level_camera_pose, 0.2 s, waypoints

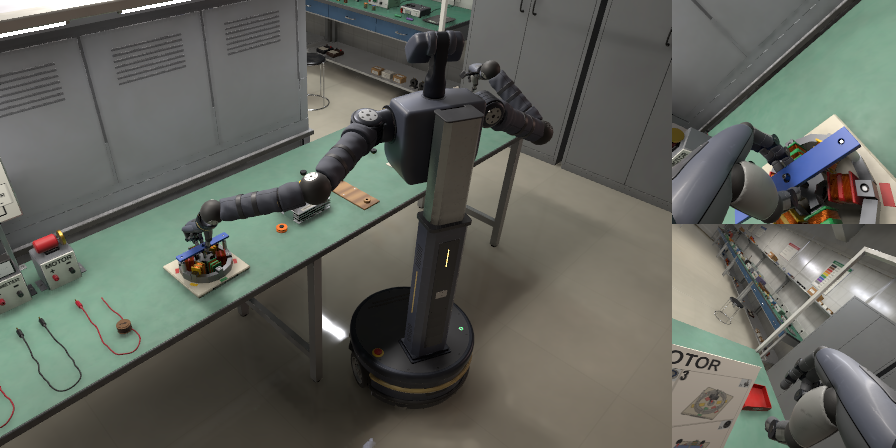R 591 894 2253, 6 89 45, -15 -44 89, 22, tips 15 21 124, 15 73 126, 6 43 74, -10 41 66, -21 39 59. L -427 1114 1401, -4 100 0, 72 3 -70, 22, tips 15 -27 124, 24 -65 125, 6 -65 125, -10 -43 56, -22 -42 51. Base. Camera 1997, 0 59 81, 100 -1 0
R648724813506589545485456589022t500500500i500500500m500500500r500500500l500500500 L393778600496600500572503430022t500500500i500500500m500500500r500500500l500500500 B500500500

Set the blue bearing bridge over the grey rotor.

Rt500499500l500500499 L393780600496600500572503430008t503475492i498513496m499512495l501501500
